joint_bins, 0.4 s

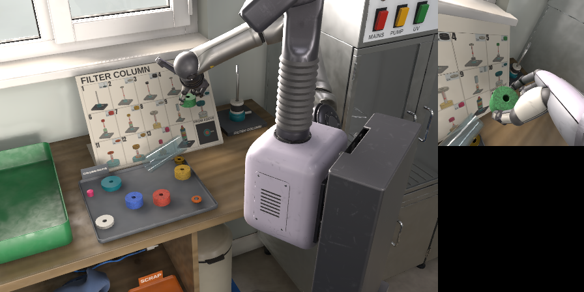R joints 148 42 28 112 81 81 -26, 511 -286 215, 42 -2 -91, -6 -100 0, 28, tips 13 10 105, 13 64 105, 5 38 53, -8 36 47. Torso joints 774. Base. Camera -243 683 811, 47 -71 -53, -83 -55 -1

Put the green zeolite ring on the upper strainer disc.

152 159 103 99 116 119 75 40 128 129 127 128 128 128 128 128 128 128 128 128 128 128 128 128
